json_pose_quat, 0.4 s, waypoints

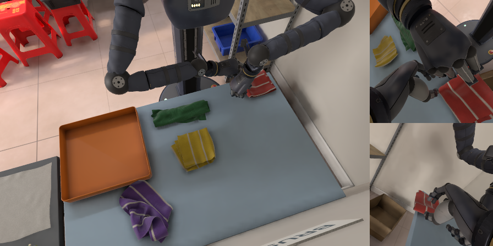R 266 117 68, 0 49 -87, -1 87 49, 30, tips 15 24 124, 24 69 125, 6 70 125, -10 40 66, -21 39 60. L 361 118 67, -1 49 -87, 0 87 49, 30, tips 15 -24 124, 24 -69 125, 6 -69 125, -10 -40 66, -22 -39 59. Base. Camera 829 -262 847, -44 10 -89, 28 96 -3
{"right": {"position": [0.266, 0.117, 0.068], "rotation": [0.001, -0.003, 0.967, 0.254], "gripper": 0.030, "thumb": [0.015, 0.024, 0.124], "index": [0.024, 0.069, 0.125], "middle": [0.006, 0.070, 0.125], "ring": [-0.010, 0.040, 0.066], "little": [-0.021, 0.039, 0.060]}, "left": {"position": [0.361, 0.118, 0.067], "rotation": [0.002, 0.002, -0.968, -0.251], "gripper": 0.030, "thumb": [0.015, -0.024, 0.124], "index": [0.024, -0.069, 0.125], "middle": [0.006, -0.069, 0.125], "ring": [-0.010, -0.040, 0.066], "little": [-0.022, -0.039, 0.059]}, "base": [0.000, 0.000, 0.000]}

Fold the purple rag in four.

{"right": {"position": [0.273, 0.108, 0.086], "rotation": [-0.001, 0.002, 0.976, 0.219], "thumb": [0.015, 0.022, 0.124], "index": [0.024, 0.071, 0.125], "middle": [0.006, 0.072, 0.125], "little": [-0.021, 0.039, 0.059]}, "left": {"position": [0.368, 0.110, 0.085], "rotation": [0.001, 0.004, -0.977, -0.213], "middle": [0.006, -0.070, 0.125], "ring": [-0.010, -0.041, 0.065], "little": [-0.021, -0.039, 0.059]}}
